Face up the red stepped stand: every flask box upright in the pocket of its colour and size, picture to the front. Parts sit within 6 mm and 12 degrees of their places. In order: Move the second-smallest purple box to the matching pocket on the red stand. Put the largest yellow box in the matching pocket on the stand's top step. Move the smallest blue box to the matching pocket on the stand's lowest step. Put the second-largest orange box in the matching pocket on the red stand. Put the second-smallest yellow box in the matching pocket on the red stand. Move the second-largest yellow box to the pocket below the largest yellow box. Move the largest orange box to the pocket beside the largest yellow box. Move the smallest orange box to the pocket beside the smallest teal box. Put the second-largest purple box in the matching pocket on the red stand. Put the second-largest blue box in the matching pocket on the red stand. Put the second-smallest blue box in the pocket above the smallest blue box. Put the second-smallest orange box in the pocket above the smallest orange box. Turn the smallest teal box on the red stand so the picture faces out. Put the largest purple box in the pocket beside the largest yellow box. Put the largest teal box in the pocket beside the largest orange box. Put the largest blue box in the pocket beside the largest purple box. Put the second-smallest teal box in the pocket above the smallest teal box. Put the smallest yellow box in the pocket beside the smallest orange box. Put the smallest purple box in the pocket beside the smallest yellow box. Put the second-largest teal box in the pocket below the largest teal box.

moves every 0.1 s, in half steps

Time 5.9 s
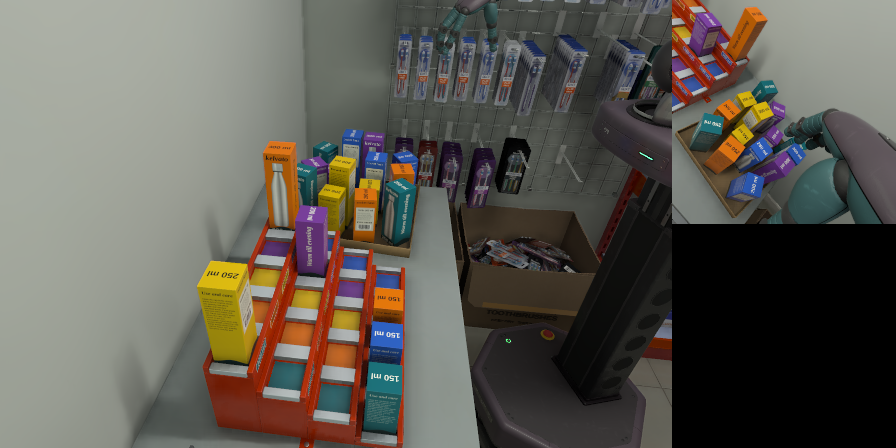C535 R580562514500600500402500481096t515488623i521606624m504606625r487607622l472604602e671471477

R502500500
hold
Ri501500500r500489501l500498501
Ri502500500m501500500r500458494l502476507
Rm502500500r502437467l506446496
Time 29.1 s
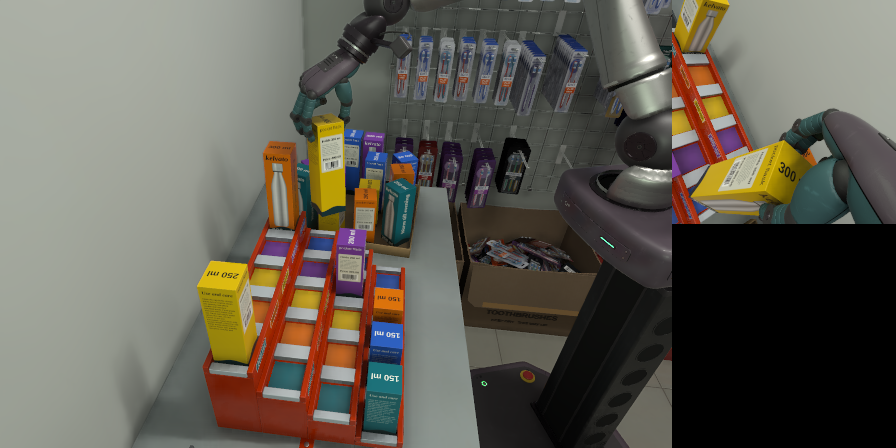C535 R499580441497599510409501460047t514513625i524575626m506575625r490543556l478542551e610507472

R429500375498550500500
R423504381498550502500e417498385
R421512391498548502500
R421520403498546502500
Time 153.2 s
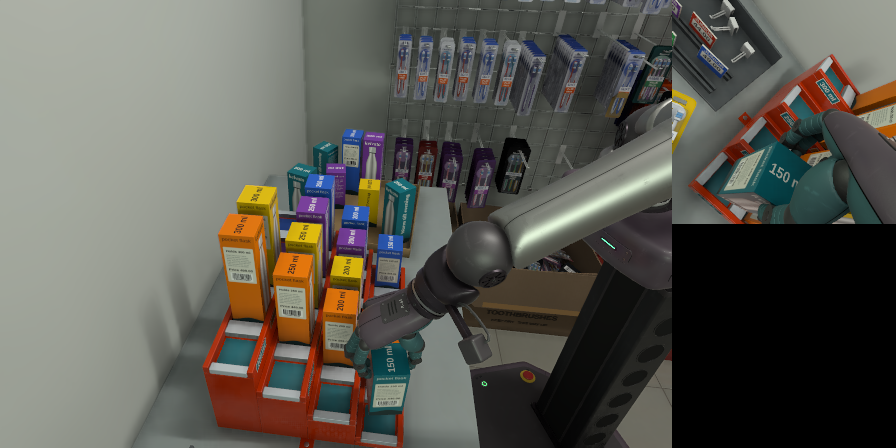C535 R525634355510599513400510500047t516512624i524575625m506575626r490543556l478542551e621529359

R490556504504538502500
R494538504502524502500
hold
hold
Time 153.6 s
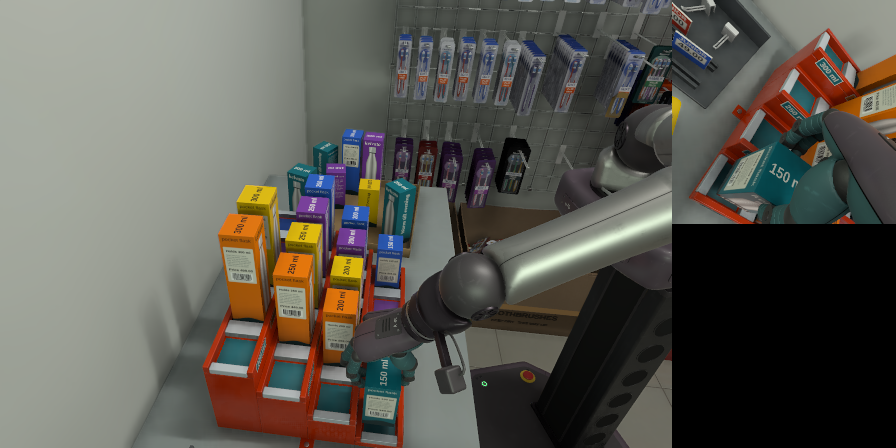C535 R524640355511599513401509514047t516512624i524575625m506575626r490543556l478542551e622542352

hold
hold
R500502502500500498500
R500506500500498498500
R500514500
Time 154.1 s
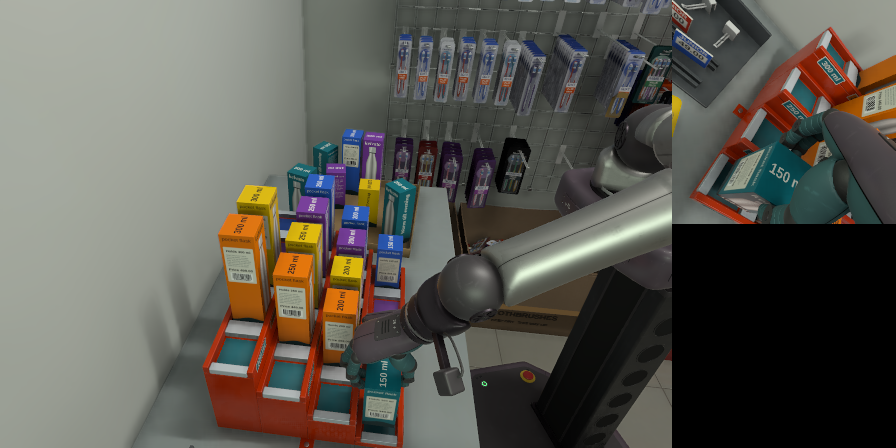C535 R524641355512598513401510513047t516512624i524575625m506575626r490543556l478542551e622542352

R500516500
R500516496
R500512492
R502512494496500500500
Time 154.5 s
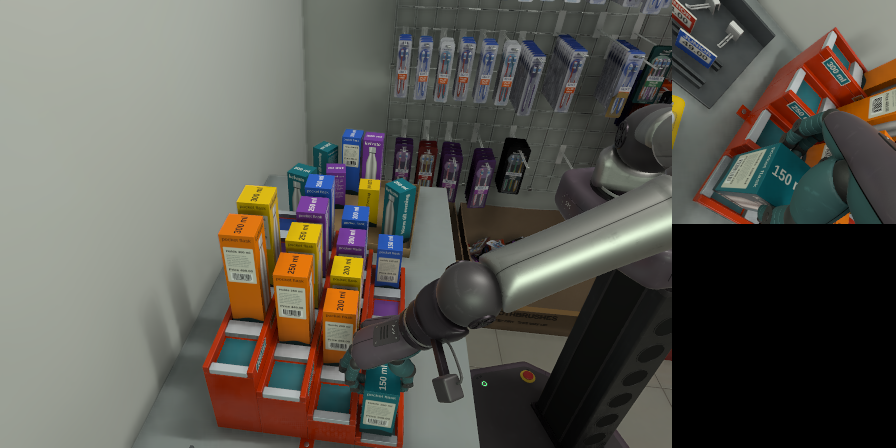C535 R523643354511598513401509513047t515511624i524574625m506574625r490543556l478542551e621544351

R504512504492500500500
R506514514486500500500
R506518522484500500500i499492499
R508520524486502500500
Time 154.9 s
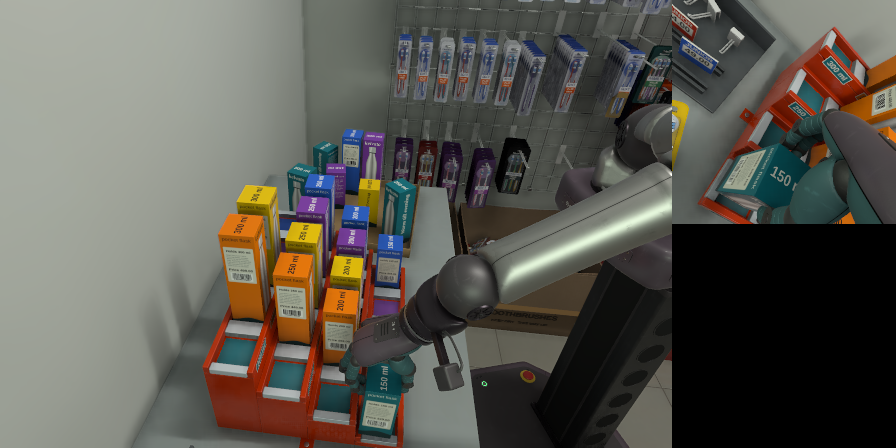C535 R523644354509599506401509512047t515510624i523573625m506572624r490543556l478542551e619540353

R508520522488502498500
Rm500493498
hold
hold
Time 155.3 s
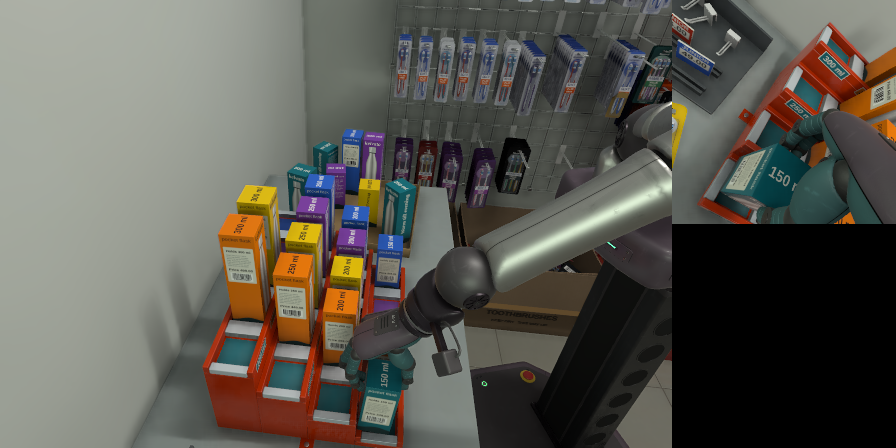C535 R523644356509600501401509512047t516510624i523573625m506572623r490543556l478542551e616536356

hold
R506514506504500496500
R506508504506500496500
R504496498514500496500
R504484494518500494500e532538470
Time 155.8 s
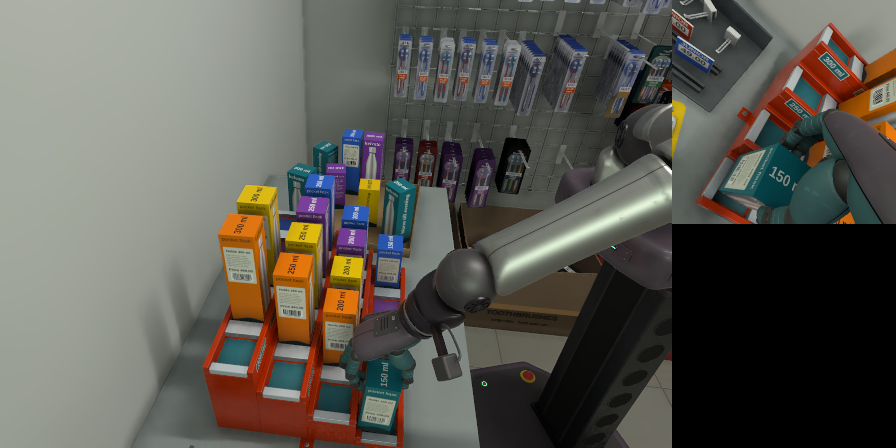C535 R523643356510599506401509513048t516510624i523573625m506573624r490543556l478542551e617538355

R504480492518500494500i499491499m500492499
R504478494514500496500
R502484498t501520498m500489498
hold
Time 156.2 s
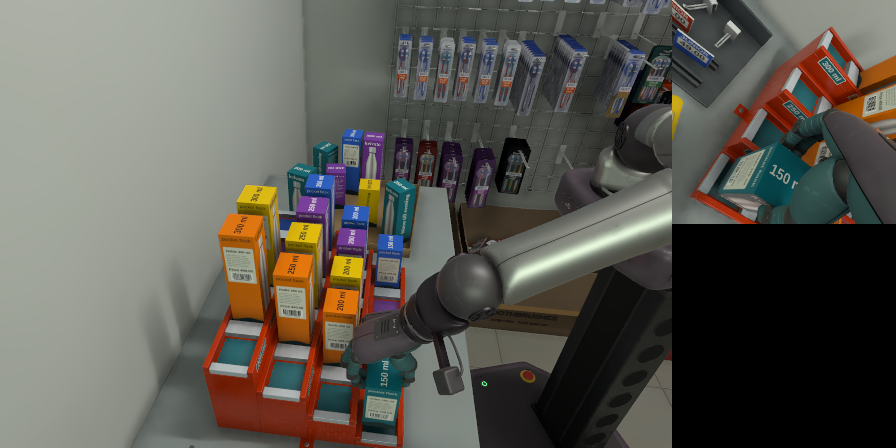C535 R524641355512598513401510513047t516511624i523574626m506574625r490543556l478542551e622542351

hold
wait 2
R502500504
R500502506500498498500
R500504508500498496500
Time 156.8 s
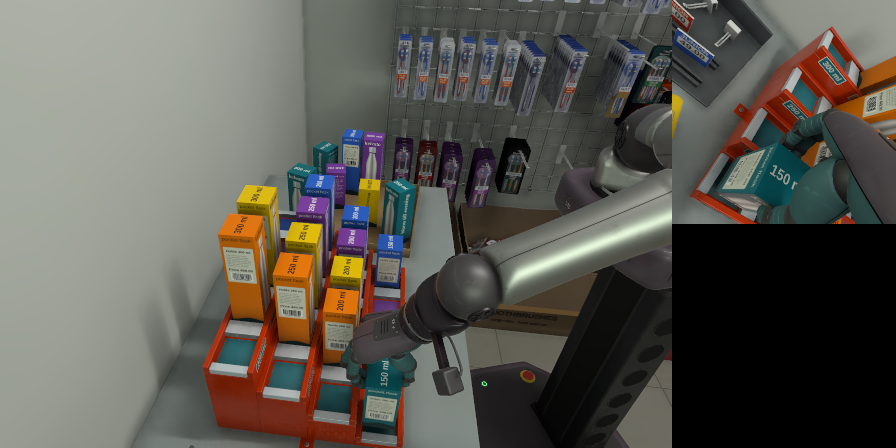C535 R523641355513598514401511513047t516511624i523574626m506573626r490543556l478542551e622542351

hold
R500502506
R502508504
R502514502
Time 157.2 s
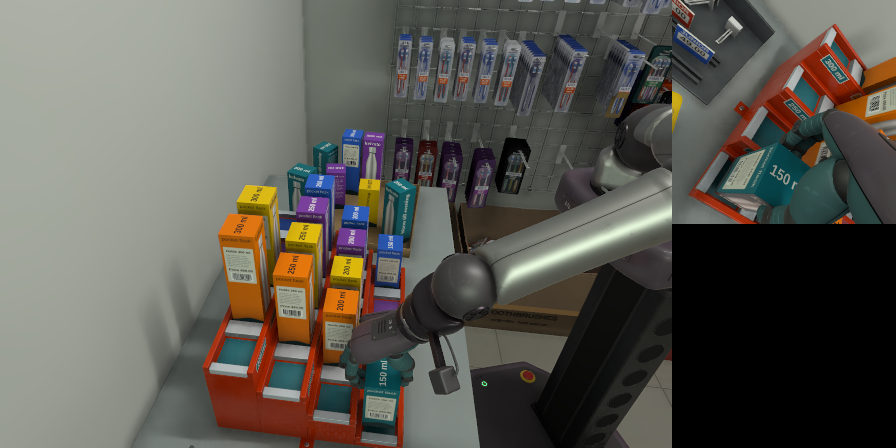C535 R523642356514598514402512512047t516511624i523574626m506573626r490543556l478542551e620542352

R500514496
R500510490498500500500
R500510492496500498500
R502512500494500498500
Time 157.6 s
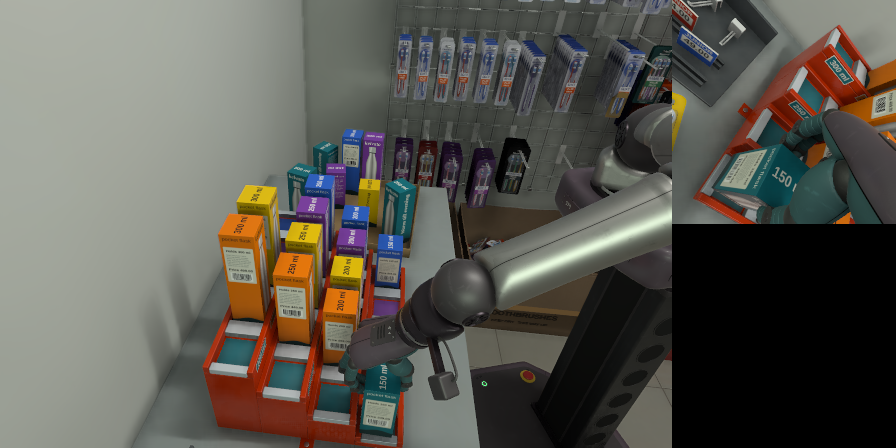C535 R523643354513598512401512512048t516510625i523573625m506572625r490543556l478542551e619543352

R504516510492500500500
R506518516490500500500
R506520518490500500500
R506520518492500500500
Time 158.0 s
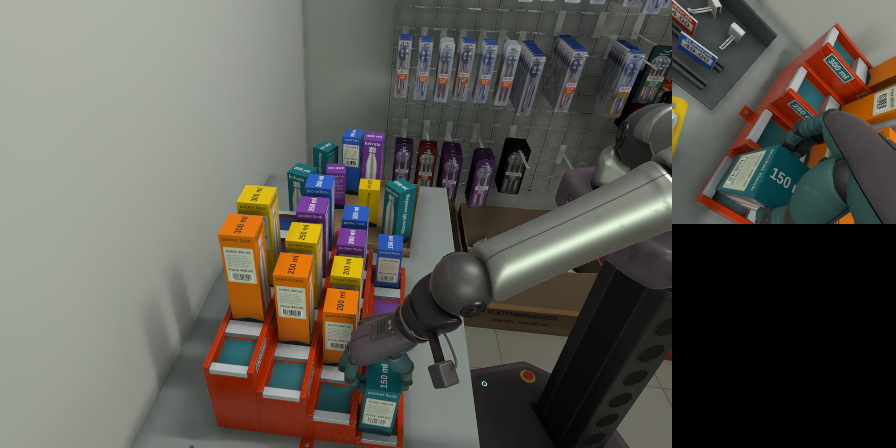C535 R523644355512599507401511511048t516509625i523572625m506571624r490543556l478542551e617540354

R506520514494500498500t500523497i500493499m500492497
Rm500494499
hold
R506518506
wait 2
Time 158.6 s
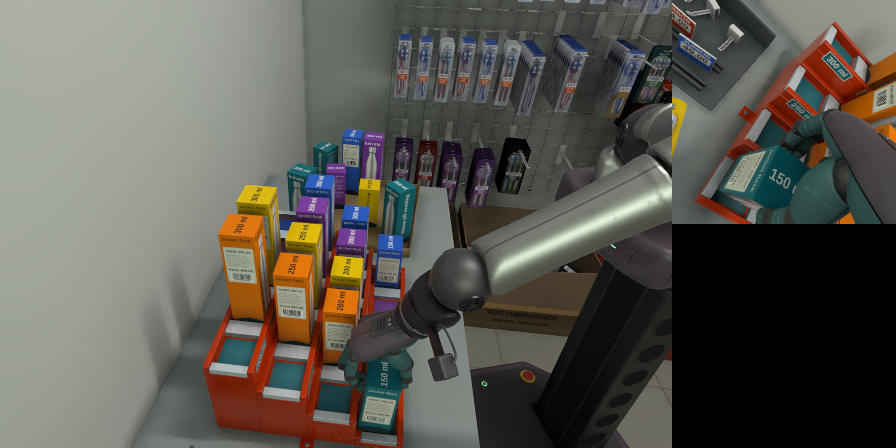C535 R523644356511599505401511511048t515508624i524571625m506571624r490543556l478542551e616538355

R506514504502500496500
R506508504504500496500
R506496500510500494500
R506486498512502494500
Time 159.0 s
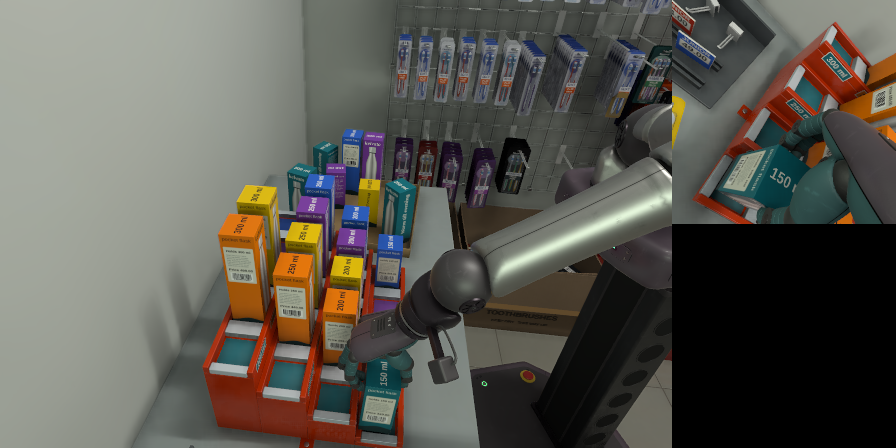C535 R523644356512599507401511511048t515509624i524572625m506572624r490543556l478542551e617539354

R504482498512502496500
R502480498510500498500i499491498m500491497
hold
hold
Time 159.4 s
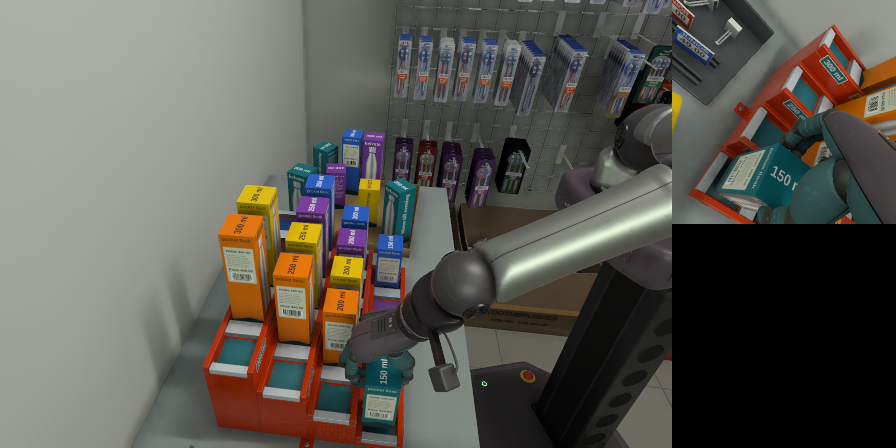C535 R523641356514598513402512512048t515510624i524573625m506573625r490543556l478542551e620541353

hold
hold
R502502502500502498500
R502506504500504496500
R502514504
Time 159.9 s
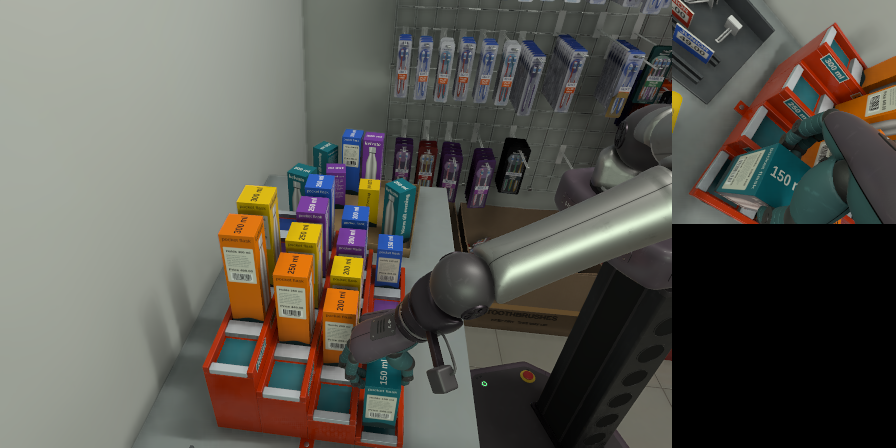C535 R523642356515598514402514513048t515510624i524573625m507573625r490543556l478542551e619542352

R500516504
R500514498
R500508494498500500500
R502506496
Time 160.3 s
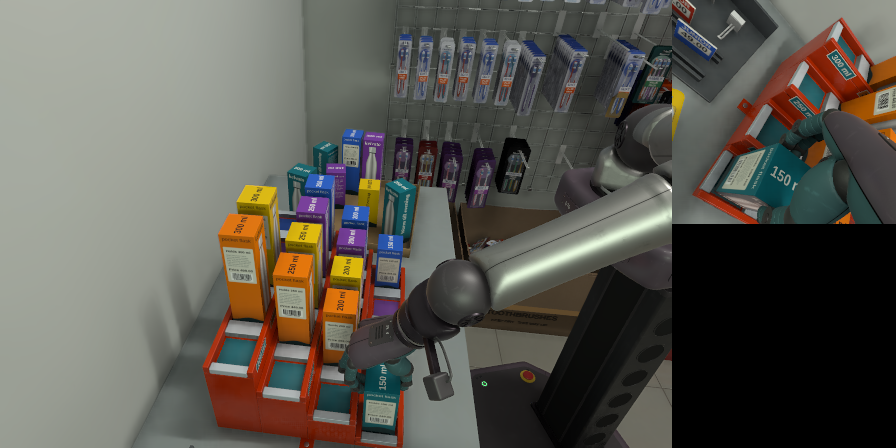C535 R523644355516598513402514514048t515510624i524573625m507573625r490543556l478542551e618544352

R502506502494500500500
R502508508494500502500t502521498i499490498m499489497
R502508512492500502500
R504508512492500502500
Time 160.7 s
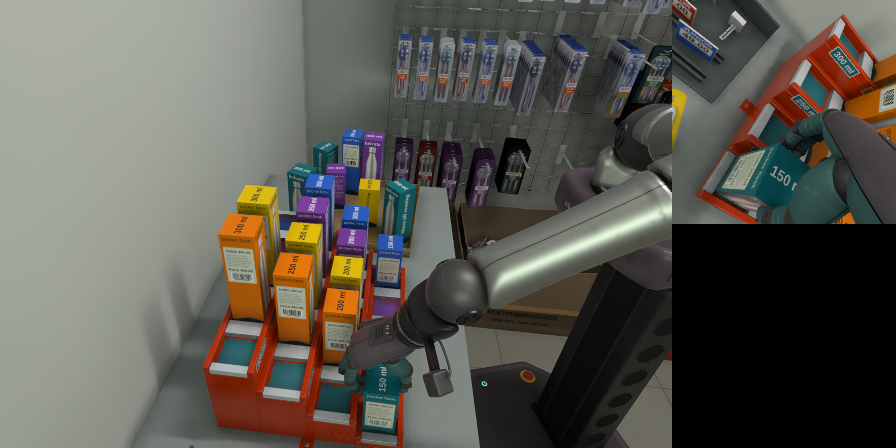C535 R523646355516598510402514513048t516510624i524573625m506573625r490543556l478542551e617542353

R504506512
R502504508
R502500506498500500500
hold
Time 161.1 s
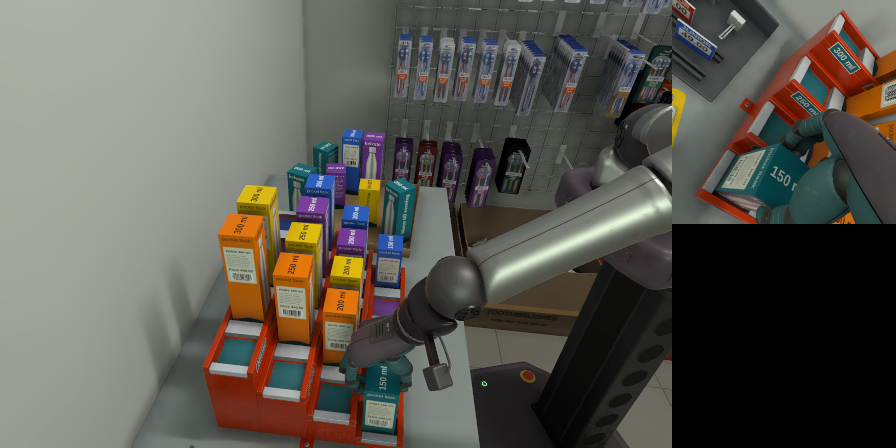C535 R523647357515599508402514513048t516510625i524573625m506572625r490543556l478542551e616541354

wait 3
R502500502t500521498
hold
R502502502
hold
hold
R502500502t500511499i499495499m500495498
Rt501500500i500501500m500500501
R502498502t500498500i500502500m500502500
R504492502t500496500i500504500m500504500
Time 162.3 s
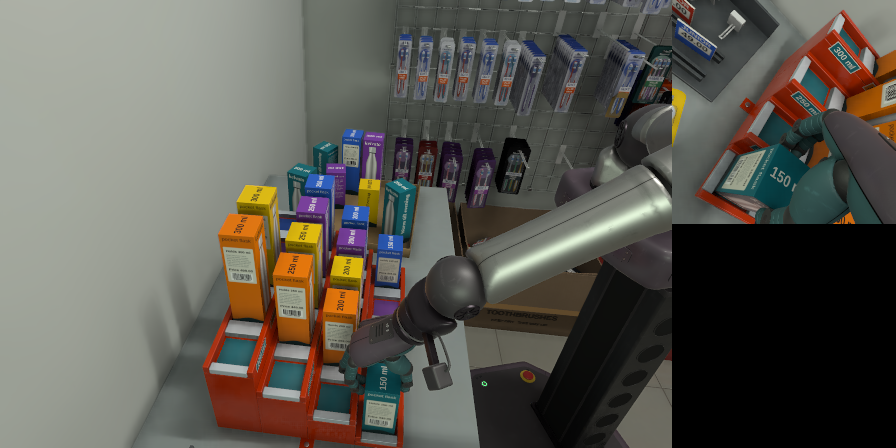C535 R523647357515599507402514513052t516507625i524575625m506574625r490543556l478542551e616541354

R504470504t500491500i500515500m500515500r500499502l500499501
R506442506500502500500t499491500i500515500m500516500r500497503l501497503
R512414514500504500500t499498500i500510500m500511500r500499505l501498505e536456510
R520394524498506502500t499503500r500499503l500499503e548446516
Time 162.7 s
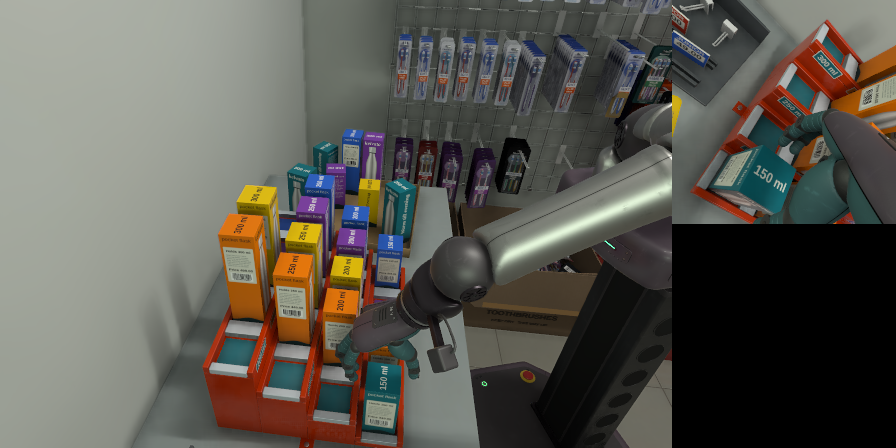C535 R524637358515599507402514514074t515500625i524590626m506590625r490541560l479539555e618536355

R528386544498510502500t500504500r500500502l500500502e554434524
R531384566498514502500r500500502l500500502e552430532
R531396592500518500500r500500502
R529412612500520500500t500501500r500500502l501500502
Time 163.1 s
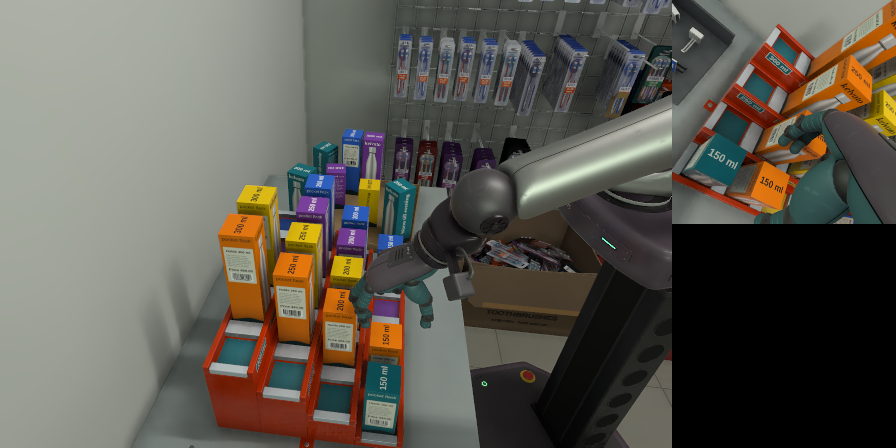C535 R529619369515599505403513522072t515503625i524590626m506590625r490541563l478539557e627525360

R525434628500524502500r500500502
R523452638500528502500r500500502l500500502
R519468644500532502500r500500502l500500502
R515478646500536502500e486484520
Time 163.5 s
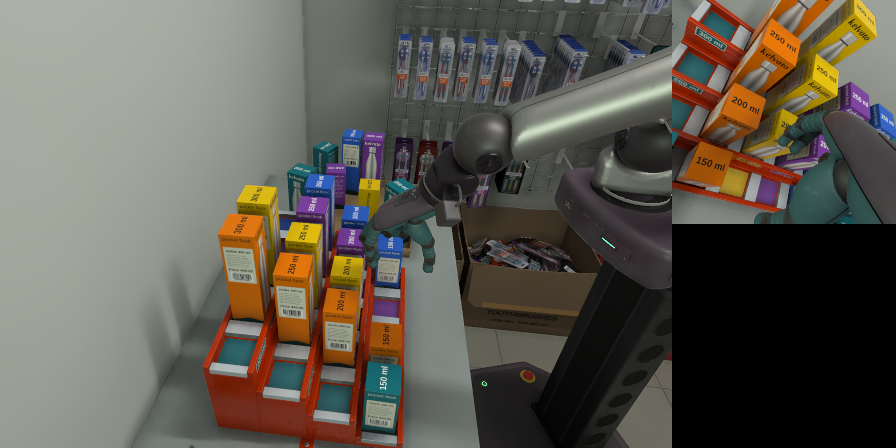C535 R532611391514599502408512537071t515504625i524590626m506590625r490541565l478539559e629516367

R511486648500538504500r500499501e476492514
R509492648500540504500
R507494650502542504500
R507498650502544504500
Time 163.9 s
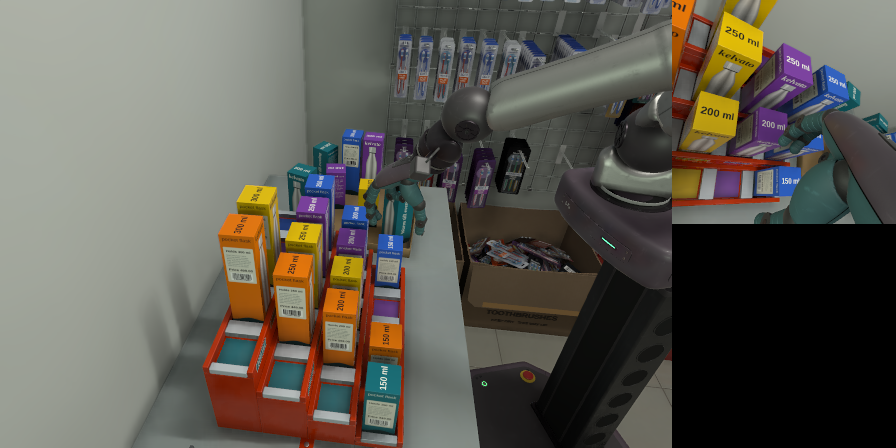C535 R533610416512599499419510558071t515504625i524590626m506590625r490540566l479539560e624515370

R507500650502544504500
R507502650502544506500
R505502650502546506500
R503504648502546506500e416526521
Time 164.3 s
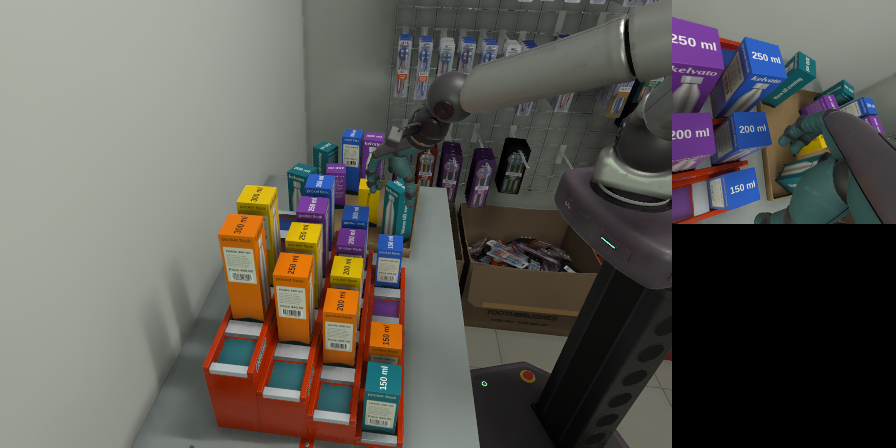C535 R533610440508600497437508577071t515504625i524590626m506590625r490540566l479539560e613516373

R503504648502546504500e410532525
R503506648502546504500
R505506648502546504500
R505506648504546504500
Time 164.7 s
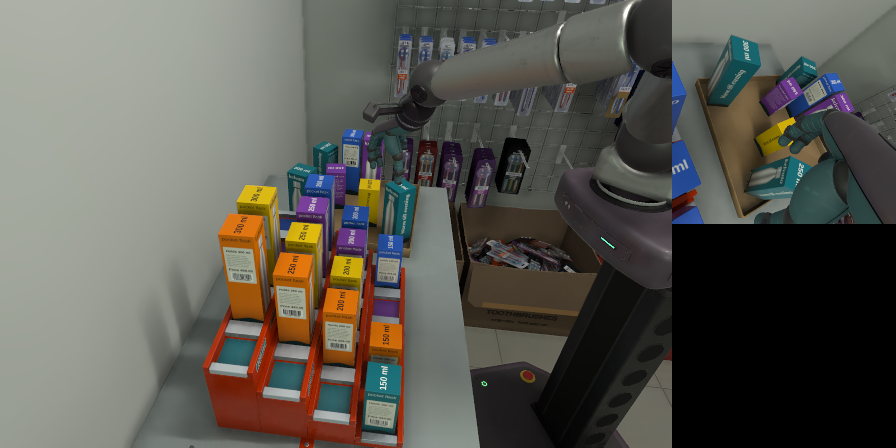C535 R533611464505600496459506591071t515504625i524590626m506590625r490540566l479539560e597521379

R505506648504544504500
R503508648504542504500
R503508648504542504500e405552573
R503508648504540504500e409558579
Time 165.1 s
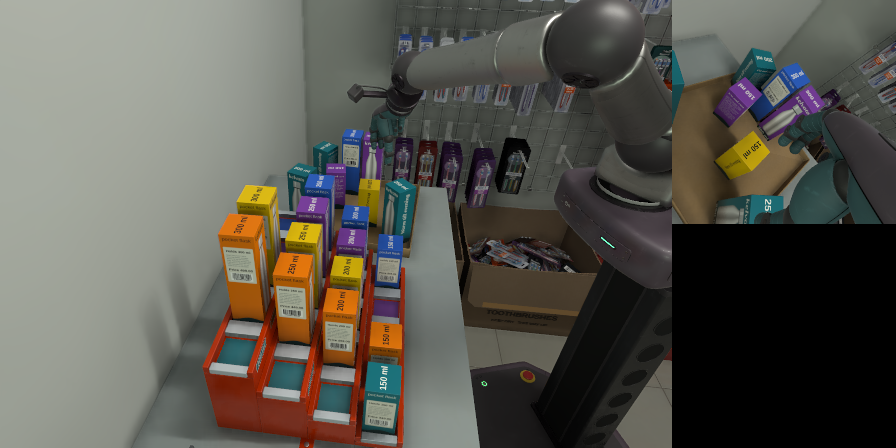C535 R533612489503600497483503598071t515504625i524590626m506590625r490540566l479539560e581528390

R503510648504538502500
R503512646504536502500
R503514646504532502500
R503518644504530502500
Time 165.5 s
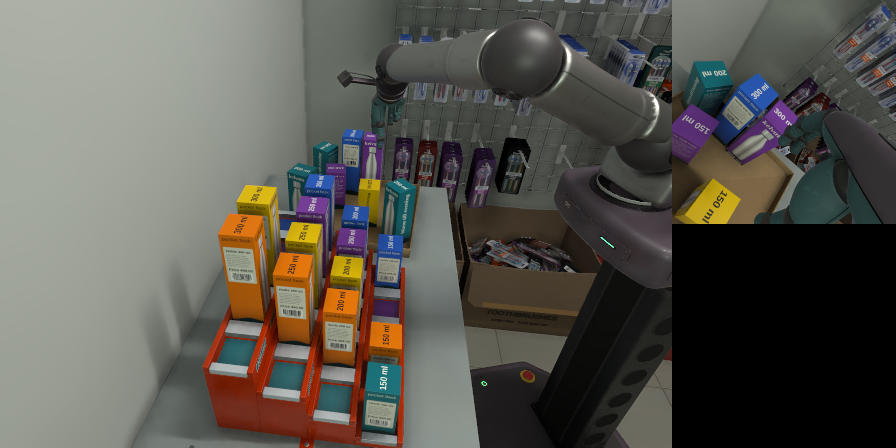C535 R533615514501600499503501600071t515504625i524590626m506590625r490540566l479539560e568537405

R503522638502526502500
R503526626502524502500e459560608
R503528606502518502500e469556592
R503530582502514502500
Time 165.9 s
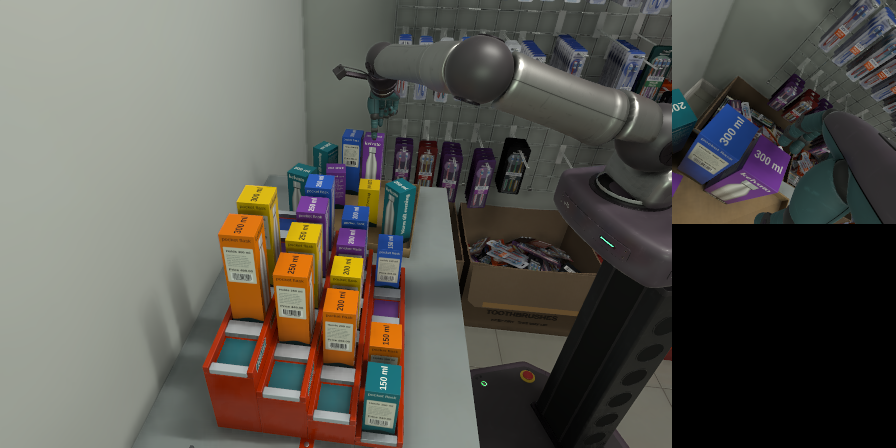C535 R533619534501600499516501599071t515504625i524590626m506590625r490540566l479539560e560547424

R502522550
R502512524
hold
hold
hold
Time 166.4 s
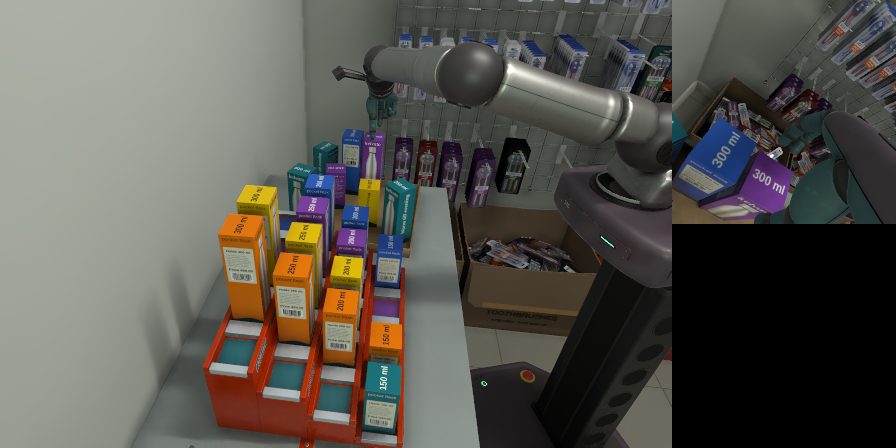C535 R533621539500600500519500598071t515504625i524590626m506590625r490540566l479539560e559550430

hold
hold
R502496496
hold
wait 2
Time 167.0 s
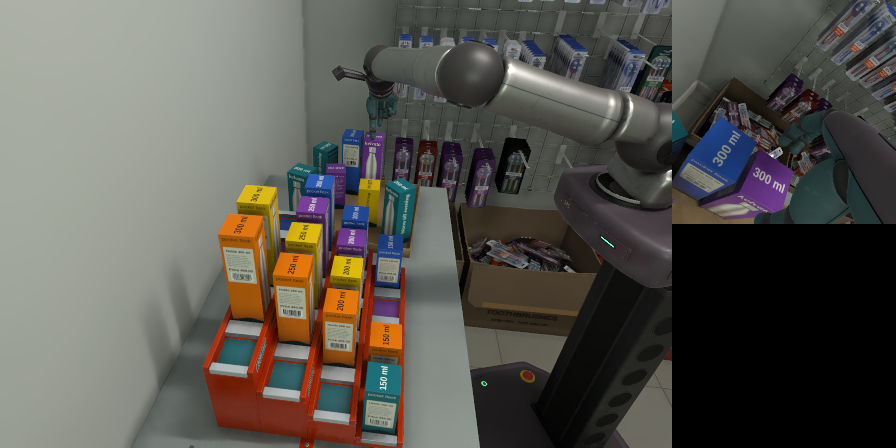C535 R533621538500600500519500598071t515504625i524590626m506590625r490540566l479539560e559550429

hold
R502516500t500504500i500496500m500495500
R504532500
R504548500t500504500m500495500
R504550500t500504500i500496500m500495500
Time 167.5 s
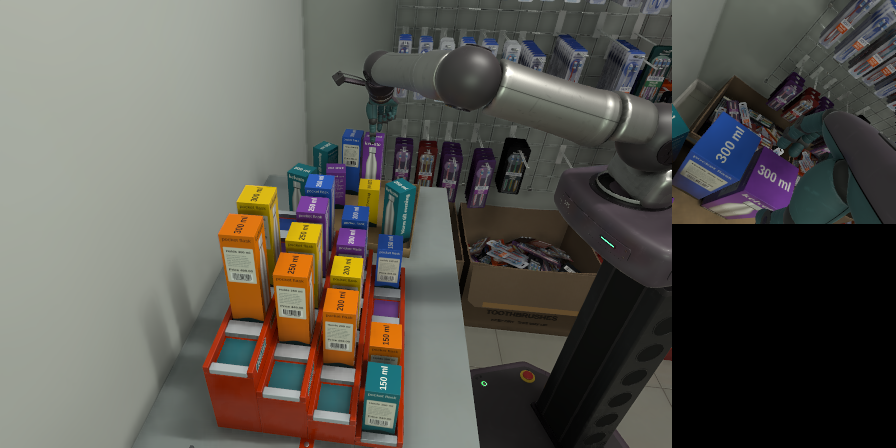C535 R533625539500600500519500598063t515507625i524586626m506585625r490540566l479539560e558552430

R502540498t500504500i500496500m500495500
R502526498t500504500i500496500m500495500
Rt500504500i500496500m500495500
Rt500504500i500496500m500495500
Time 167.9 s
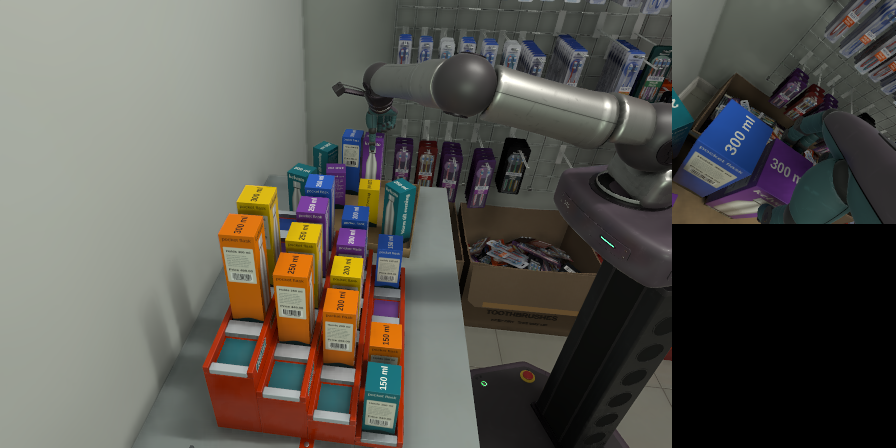C535 R533631539500600500519500598053t515512625i523581626m506579625r490540566l479539560e558555430

R502500500t500504500i500495500m501500500
Rt500499500i500495500
Rt499500500i500499500m500499500
R502498500t500508499i500497499m500495499r500500499l500500499
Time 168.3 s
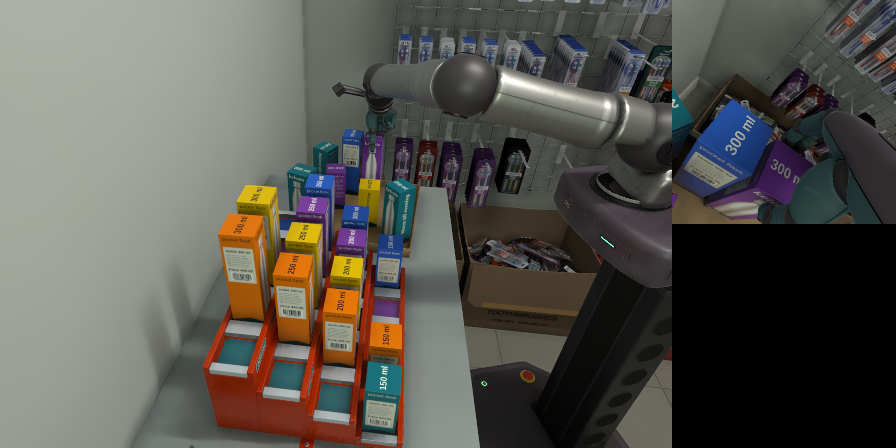C535 R533631539500600500519500598051t515512625i524578626m507579625r490540566l479539560e558555430

R502488498t501516498i500494499m500492498r500500497l501500497
R502474498t502520497i499491499m500491498
R502446500r500500497l501501497
R502420500t501520497i499489499m499489498r500500497l501500497
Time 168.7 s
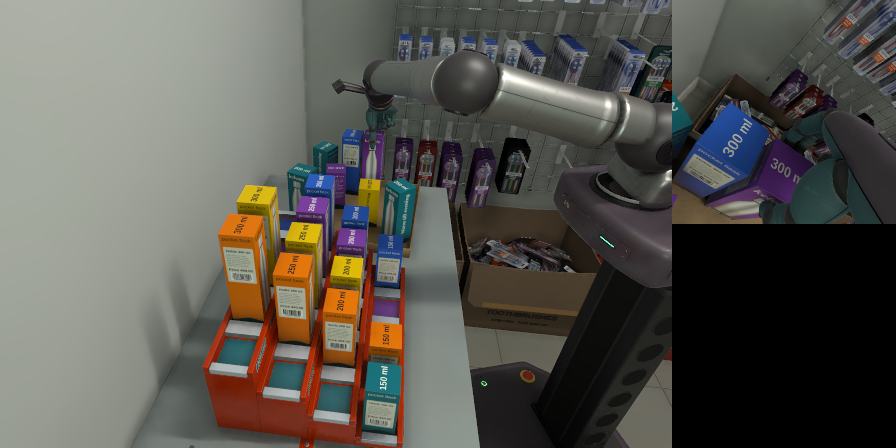C535 R533628539500600500519500598047t515515624i524577626m507577625r490540563l479539557e558553430

R502394500t501519497r500500497l500500498e514456490
R502380498r500500497l500500498
R504374498
R504374498i499491498r500501497l500501498
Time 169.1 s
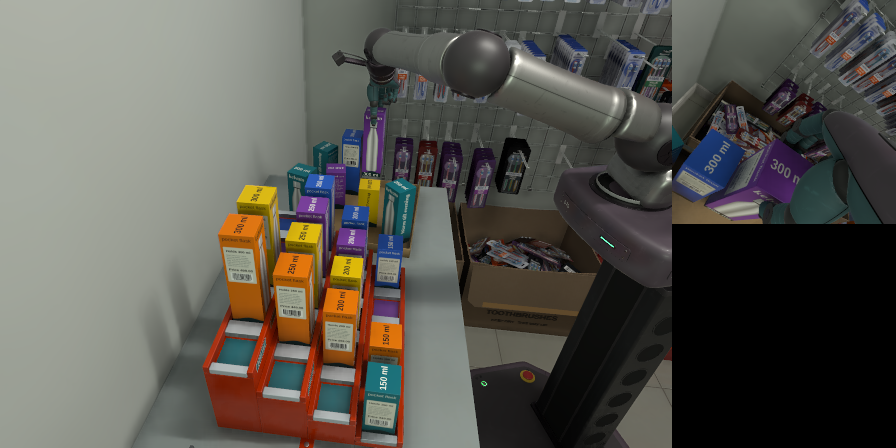C535 R532610538500600500519500598047t515514624i524577626m506576626r490540559l479539554e561545429

R504380500
R502392500
R504416500r499501499l500501499
R502440500e508486502
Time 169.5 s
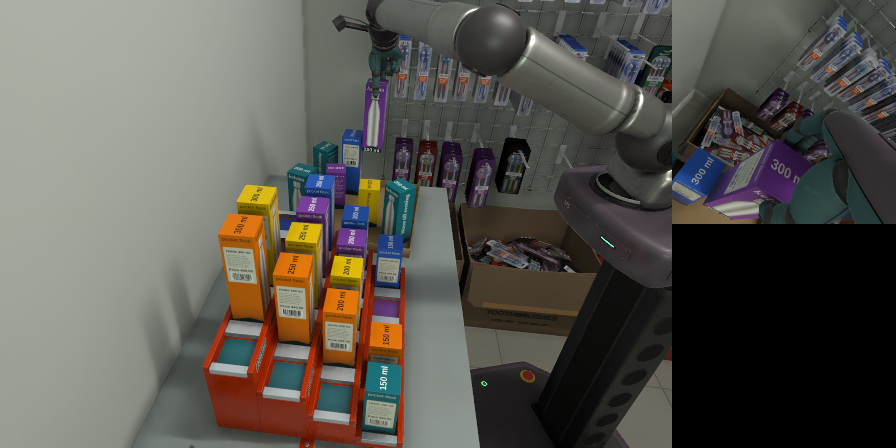C535 R533592539500600500519500598047t515514624i523577625m506576626r490541557l479541552e564537429

Re502498500
R502484500t501520497r500502499l500501499
hold
hold
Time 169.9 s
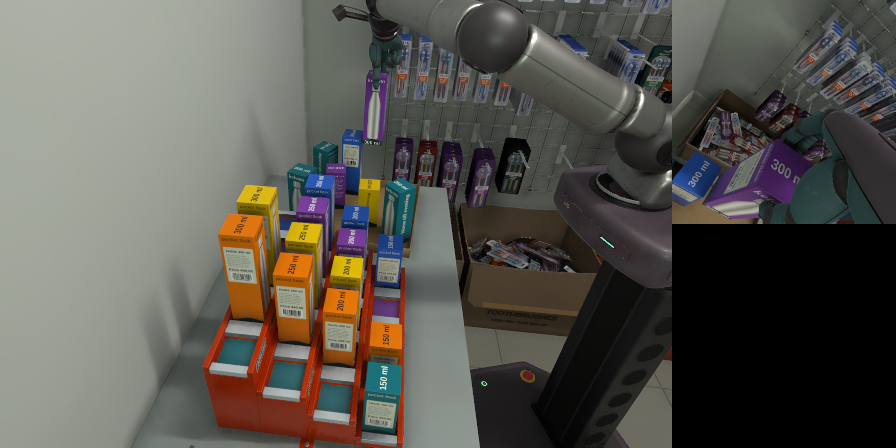C535 R533588539500600500519500598047t515514624i523577625m506576626r490543556l478542551e565536429

hold
hold
R498482482500502500500
R494468462
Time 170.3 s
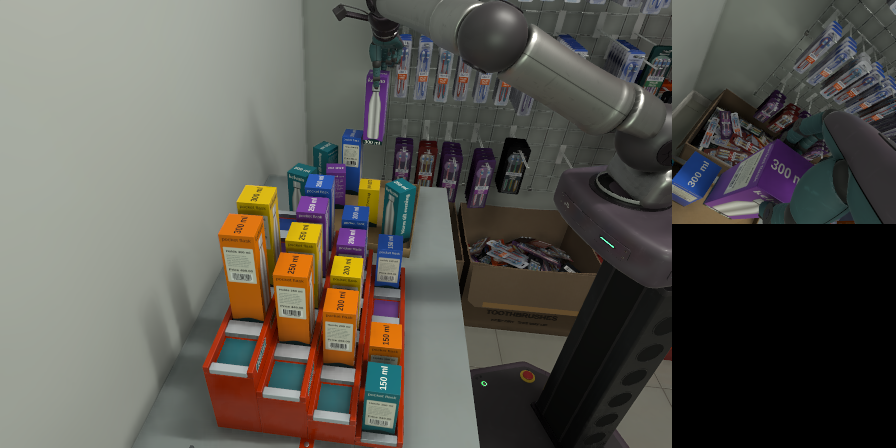C535 R533588538500600500519500598047t515514624i523577625m506576626r490543556l478542551e565536429

R483456436502496500500
R471458418500486502500
R453470400500474502500
R439480387500462504500
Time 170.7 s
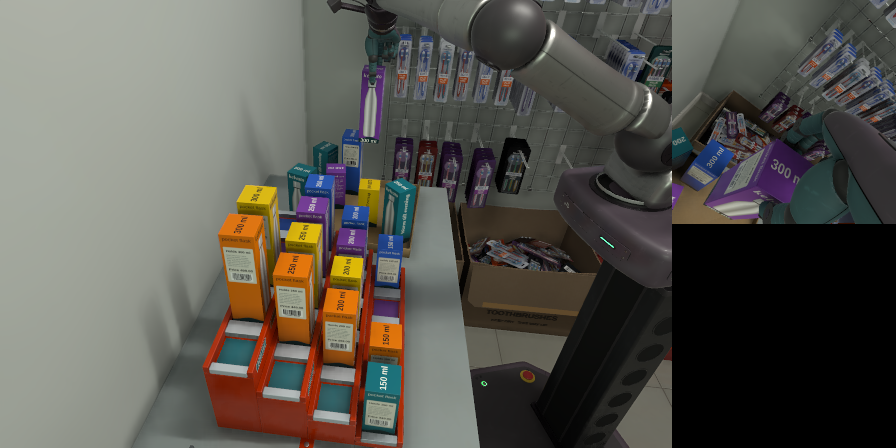C535 R528581526499600500513500599047t515514624i523577625m506576626r490543556l478542551e568532419

R429492379500450504500
R423496377500442504500e545462426
R421496379498434504500e547460442
R419498381498430506500e548456458
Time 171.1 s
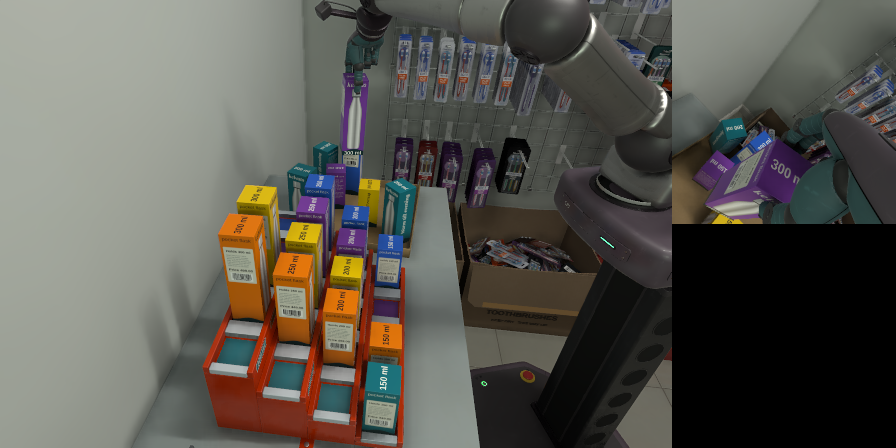C535 R517580508498600500487500599047t515514624i523577625m506576626r490543556l478542551e575526407

R417496383498428506500e550452474
R417496383498428506500
R415496383496430506500
R415496383496430506500
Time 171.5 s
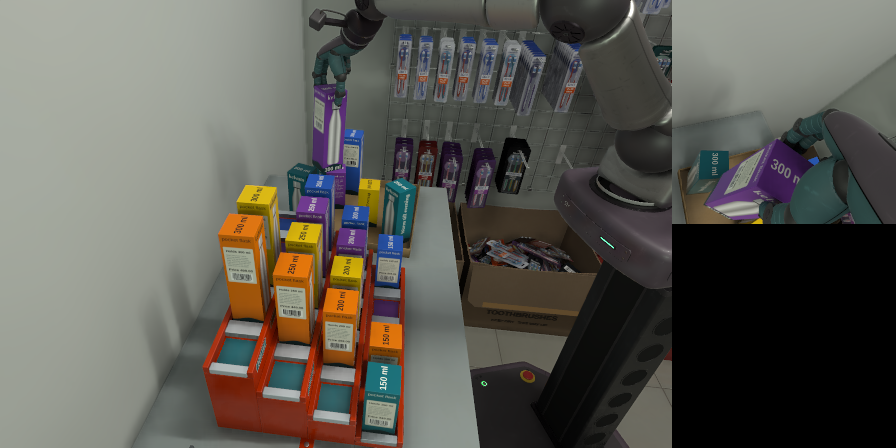C535 R501580486496600497444500583047t515514624i523577625m506576626r490543556l478542551e583518404

R415496383496428504500
R419496381496428504500
R425496379494430504500
R431498375494434504500e500492522
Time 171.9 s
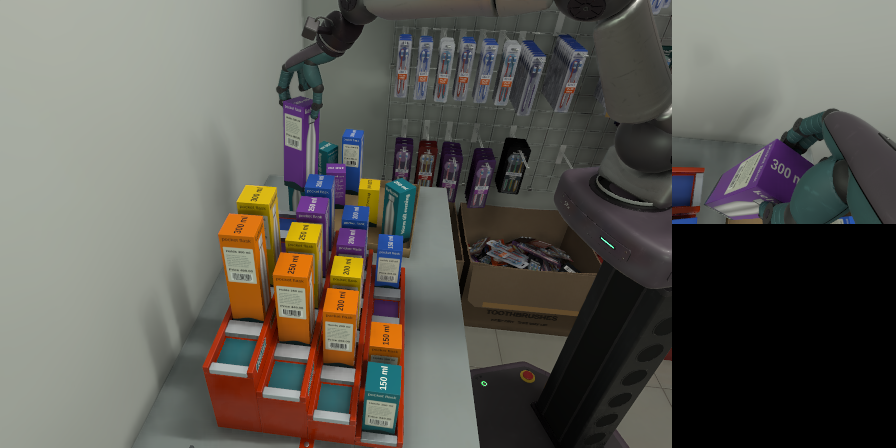C535 R487580466496600493415501553047t515514624i523577625m506576626r490543556l478542551e586513408

R443502369494442504500e496500510
R453506368494448504500
R469518374496458502500
R481530388496466502500
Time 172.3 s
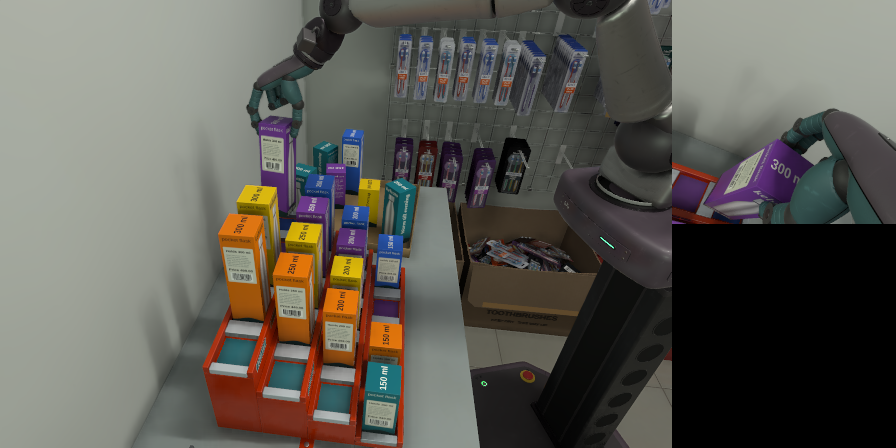C535 R478582444498599489403500523047t515514624i523577625m506576626r490543556l478542551e586513409

R491542408498476500500
R497548430498482500500
R500536458
hold
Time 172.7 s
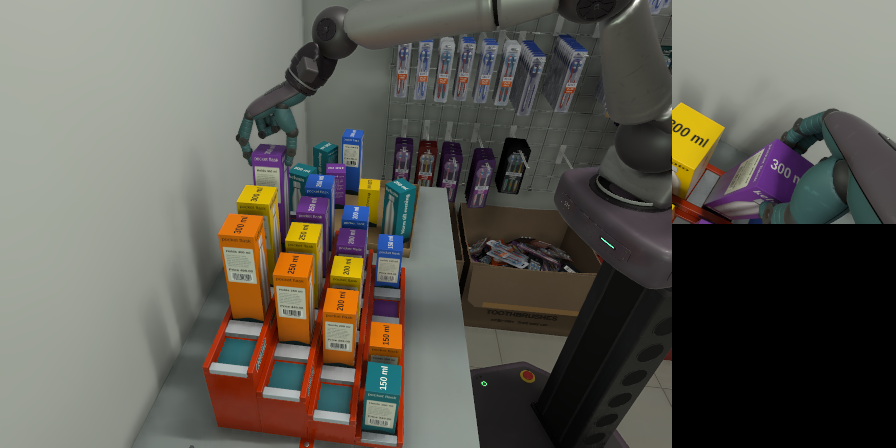C535 R477589430499599488401501511047t515514624i523577625m506576626r490543556l478542551e585514408

hold
hold
hold
hold
